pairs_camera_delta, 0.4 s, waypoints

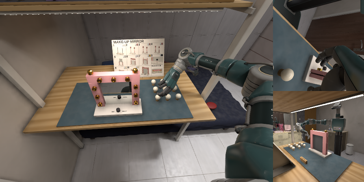R 143 -10 655, -54 41 73, -26 75 -61, 58, tips 15 10 124, 24 84 125, 6 83 125, -10 40 66, -22 39 60. Base. Head -17 45. Camera 592, 0 -71 -71

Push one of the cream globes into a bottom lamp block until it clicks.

position x=+18 y=+20 z=+41 rotation rx=-1.9 ry=-0.5 rz=+14.4 grip=+1 thumb thumb_x=+0 thumb_y=+0 thumb_z=+0 index index_x=+0 index_y=+0 index_z=+0 middle middle_x=+0 middle_y=+1 middle_z=+0 ring ring_x=-1 ring_y=+0 ring_z=+0 little little_x=+0 little_y=+0 little_z=+0 | base forward=+0 left=+0 turn_left=+0.0
